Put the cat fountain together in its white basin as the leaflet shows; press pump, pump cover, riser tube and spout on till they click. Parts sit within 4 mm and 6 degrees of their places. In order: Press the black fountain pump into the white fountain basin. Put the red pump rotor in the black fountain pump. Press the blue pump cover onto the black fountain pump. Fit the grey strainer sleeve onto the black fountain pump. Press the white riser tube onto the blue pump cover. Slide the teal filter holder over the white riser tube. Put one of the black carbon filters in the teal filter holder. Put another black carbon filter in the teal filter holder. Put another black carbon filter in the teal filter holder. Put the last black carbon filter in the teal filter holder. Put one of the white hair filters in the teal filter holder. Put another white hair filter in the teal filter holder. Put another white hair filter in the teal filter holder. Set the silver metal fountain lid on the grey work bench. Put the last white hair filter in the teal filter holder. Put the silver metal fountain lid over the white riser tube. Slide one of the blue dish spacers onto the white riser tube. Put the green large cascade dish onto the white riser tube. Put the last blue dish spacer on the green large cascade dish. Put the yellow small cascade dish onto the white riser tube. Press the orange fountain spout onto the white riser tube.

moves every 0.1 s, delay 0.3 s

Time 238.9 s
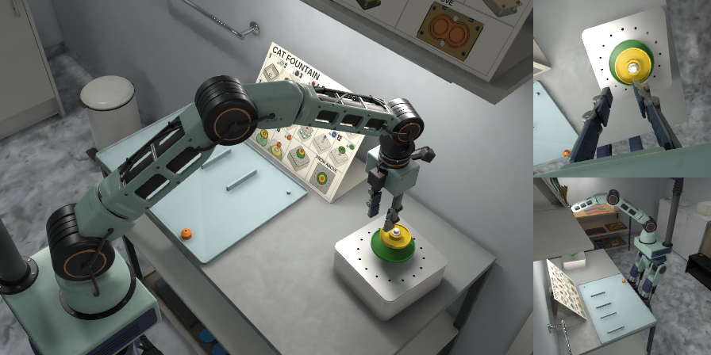C546 R559745457500600500558499419039e479642434

R450516512
R450517512500499501500
R450516512
R451516511499499500500
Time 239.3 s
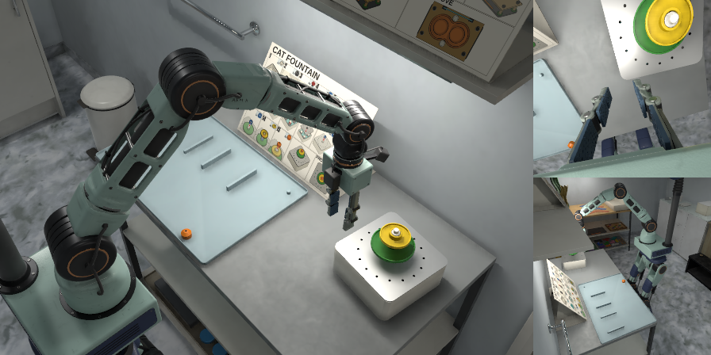C546 R537751463500600500559500419042e467632435

R451516511499498500500
R450517512500498501500
R450516512
R450516512500499501500
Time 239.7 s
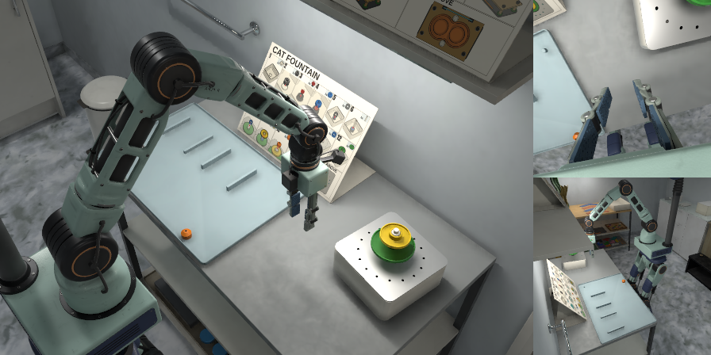C546 R515758468501600499561499420042e457627438

R450516512
R451517512500499501500
R450517512500499501500
R450516511500499500500
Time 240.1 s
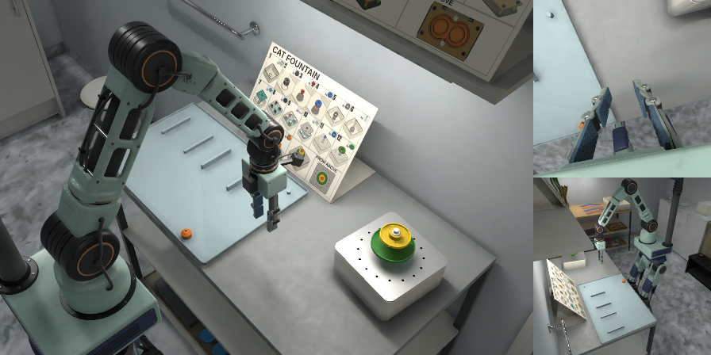C546 R493765474500600499562499422042e450625441

R451516511500499500500
R450516512500499501500
R452516512500499501500
R456514510
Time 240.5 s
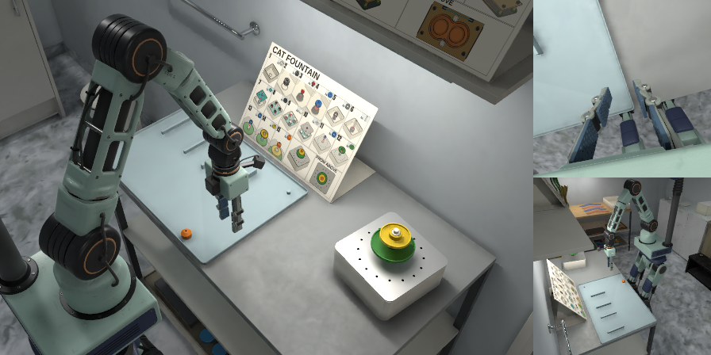C546 R472773479501600499563499423042e442626448

R462512508
R475510505
R486508503
R494504502
